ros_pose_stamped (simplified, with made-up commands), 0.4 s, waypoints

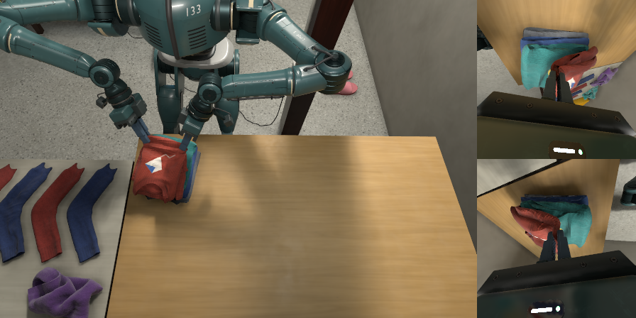R 396 -72 126, 41 36 -84, -91 8 -41, 6. L 411 44 125, 35 -40 -85, 91 -7 41, 5. Base. Camera 799 219 859, -43 -1 -90, -7 100 2
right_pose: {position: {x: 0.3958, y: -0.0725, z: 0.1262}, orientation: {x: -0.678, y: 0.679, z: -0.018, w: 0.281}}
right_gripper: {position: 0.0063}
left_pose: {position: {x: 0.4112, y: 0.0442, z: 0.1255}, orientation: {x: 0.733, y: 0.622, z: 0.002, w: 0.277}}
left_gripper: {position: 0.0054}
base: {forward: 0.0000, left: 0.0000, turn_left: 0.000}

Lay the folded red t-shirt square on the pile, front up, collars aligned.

right_pose: {position: {x: 0.3828, y: -0.0718, z: 0.1103}, orientation: {x: -0.679, y: 0.681, z: -0.014, w: 0.274}}
right_gripper: {position: 0.0052}
left_pose: {position: {x: 0.3984, y: 0.0448, z: 0.1096}, orientation: {x: 0.733, y: 0.623, z: -0.002, w: 0.273}}
left_gripper: {position: 0.0000}
base: {forward: 0.0000, left: 0.0002, turn_left: 0.000}
